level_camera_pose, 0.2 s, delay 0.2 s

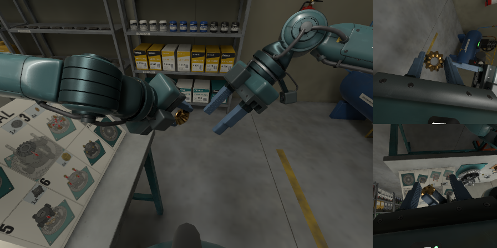R 62 223 288, -63 77 -11, 18 0 -98, 62. L -15 228 308, 47 64 60, 71 -68 17, 42. Base. Camera 475, 0 64 77, 100 0 0
R516556322437577489518500402062 L496557327547564560571432517042 B500500500

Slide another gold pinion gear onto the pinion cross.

L506564320557557560564424512032
